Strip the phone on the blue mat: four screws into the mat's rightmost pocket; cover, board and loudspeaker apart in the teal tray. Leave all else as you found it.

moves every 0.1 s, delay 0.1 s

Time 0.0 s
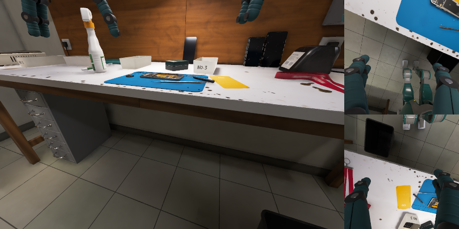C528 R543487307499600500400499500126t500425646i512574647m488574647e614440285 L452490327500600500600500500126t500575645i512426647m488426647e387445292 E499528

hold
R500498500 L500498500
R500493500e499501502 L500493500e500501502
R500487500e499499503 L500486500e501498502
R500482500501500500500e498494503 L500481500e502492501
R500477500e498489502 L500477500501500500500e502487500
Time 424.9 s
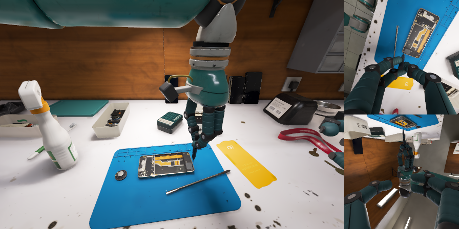C528 R553528287413500549451500413033t500474630i512525631m488524631e620518186 L513543306500600500468500595000t500509645i512493647m488503643e439482291 E499529

L496500499500556500500
L497500500500556501500
L497500502499556501500
L497500503499556500500
L496500502500556500500
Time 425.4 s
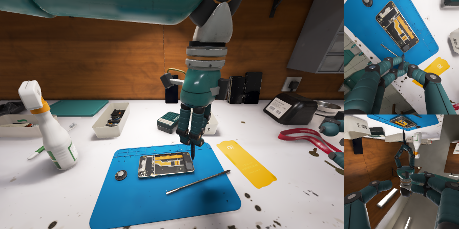C528 R553528287413500549451500413033t500474630i512525631m488524631e620518186 L511543305500600500566500575000t500509645i512493647m488503643e438479292 E499529

L497500502500556500500
L499499503500556500500
L499500504500556500500
L499500505499556500500
L500500505499556500500
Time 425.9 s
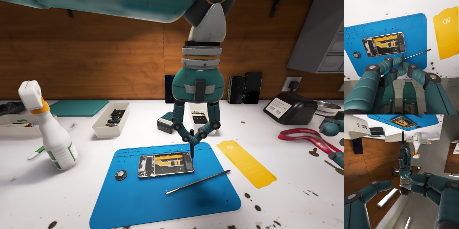C528 R553528287413500549451500413033t500474630i512525631m488524631e620518186 L510543307500600501598500480000t500509645i512493647m488503643e437476292 E499529

L502500503500557500500
L503500503500557500500
L503500503500556500500
L503500502500556500500
L503500501500556500500
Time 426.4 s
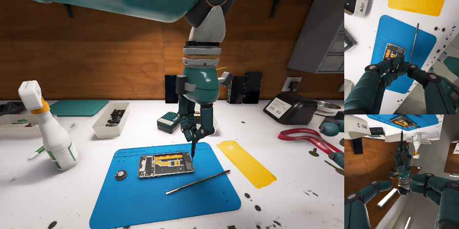C528 R553528287413500549451500413033t500474630i512525631m488524631e620518186 L511543309500600500531500405000t500509645i512493647m488503643e438474293 E499529

L504500500500556500500
L504500499500556500500
L505500499500556501500
L504500499500556501500
L503500499499552500500
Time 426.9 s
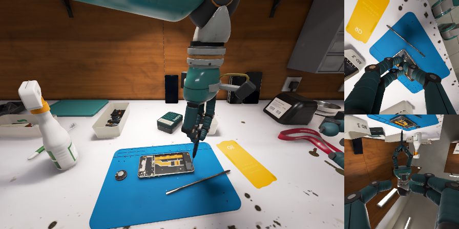C528 R553528287413500549451500413033t500474630i512525631m488524631e620518186 L513543309500600500433500425000t500509645i512493647m488503643e441472293 E499529

L501500499499533500500
L500501499500512500500
hold
hold
hold
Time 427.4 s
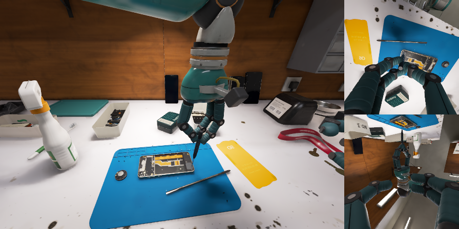C528 R553528287413500549451500413033t500474630i512525631m488524631e620518186 L514543308500600500406500467000t500509645i512493647m488503643e441472293 E499529

L500501500
L501503499
L501504499
L501503500
L501502500
L500502500
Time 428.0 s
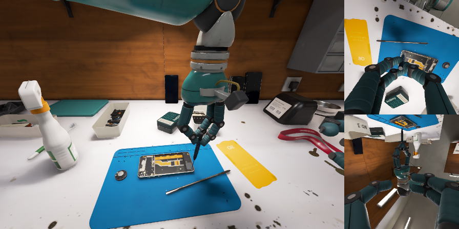C528 R553528287413500549451500413033t500474630i512525631m488524631e620518186 L514544308500600500406500467000t500509645i512493647m488503643e442473293 E499529

L500502500
L500502500
L500503499
L500500500
hold
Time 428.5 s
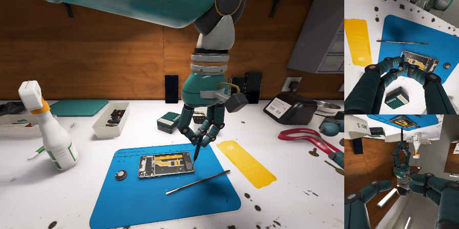C528 R553528287413500549451500413033t500474630i512525631m488524631e620518186 L514545308500600500406500467000t500509645i512493647m488503643e442473293 E499529

hold
hold
hold
hold
L500500500500499500500
L499501500500491500500
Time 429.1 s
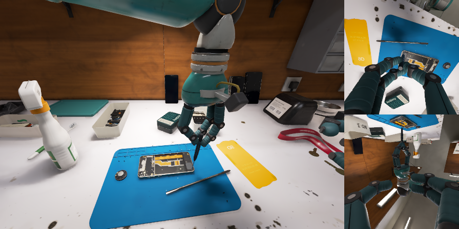C528 R553528287413500549451500413033t500474630i512525631m488524631e620518186 L514545308500600500406500466000t500509645i512493647m488503643e442473293 E499529

L499501501500481500500
L499501502500475500500
L499502502500473500500
L498502502500473500500
L498501502500473500500
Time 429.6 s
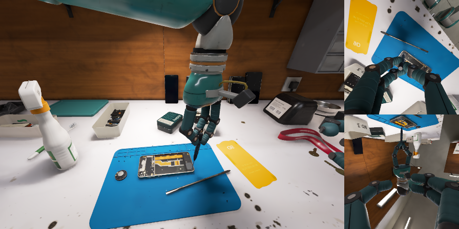C528 R553528287413500549451500413033t500474630i512525631m488524631e620518186 L514545309500600500426500433000t500509645i512493647m488503643e442473293 E499529

L498501502500473500500
L498501500501473500500
L497501500501473500500
L497501501500473500500
L497501501500473500500
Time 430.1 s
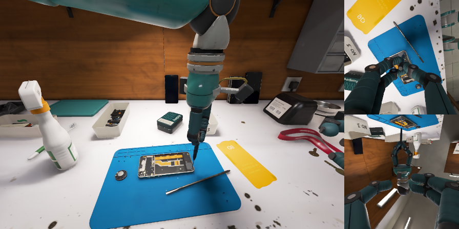C528 R553528287413500549451500413033t500474630i512525631m488524631e620518186 L513545310500600500468500405000t500509645i512493647m488503643e440474293 E499529

L498501500500473501500
L498501500500473501500
L497501500500473500500
L497501500500473500500t500489495i500518491
L498502499500473500500
